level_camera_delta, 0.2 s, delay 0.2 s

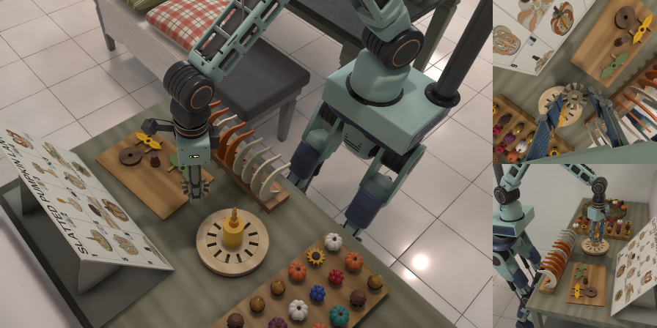R -68 783 551, 0 100 0, -15 0 99, 58. Base. Camera 939, 4 79 61, 100 -6 0

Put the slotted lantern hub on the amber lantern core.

R567459448500532499491 B500500500
